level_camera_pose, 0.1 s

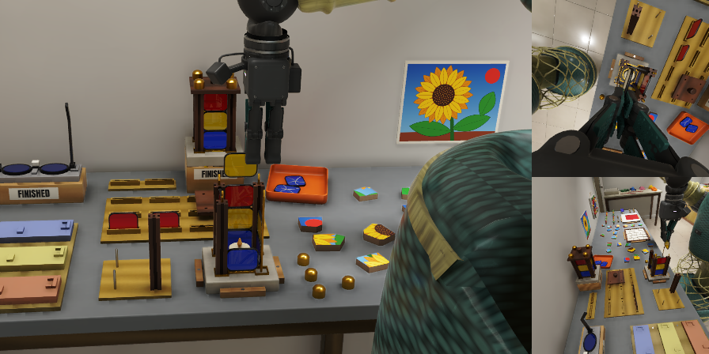R 9 402 1026, 0 100 1, -13 -1 99, 3. Base. Camera 1426, 1 40 92, 100 -3 0
R502601506500600501487499599003 B500500500

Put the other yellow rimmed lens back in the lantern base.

R503605505500600500487500599000
